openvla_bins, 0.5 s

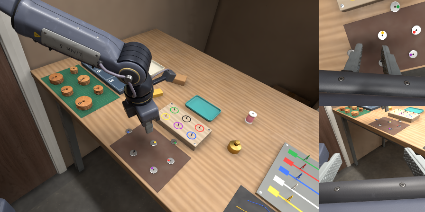R -63 332 208, -12 -49 86, 99 0 14, 110. L -39 51 602, 6 62 78, 45 68 -58, 33. Camera 536, 12 -72 -69

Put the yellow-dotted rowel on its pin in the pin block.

128 128 128 128 128 128 255 147 155 144 101 109 157 76
